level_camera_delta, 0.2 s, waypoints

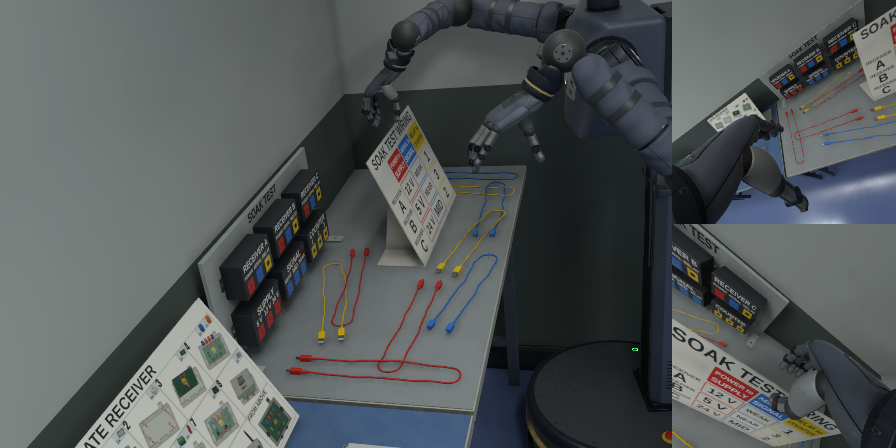R 36 636 1919, 15 99 -5, -94 16 31, 40, tips 15 22 124, 21 76 125, 4 78 125, -12 77 122, -27 79 109. L 238 559 1355, 0 100 0, 100 0 -10, 96, tips 15 12 123, 21 -106 124, 4 -106 125, -13 -107 122, -28 -104 102. Base. Camera 953, -6 43 90, 99 15 0

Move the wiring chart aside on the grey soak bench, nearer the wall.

R500501499500500500503t499495500i500500500m500499500r500500500l500500500 L500500499 B500500500
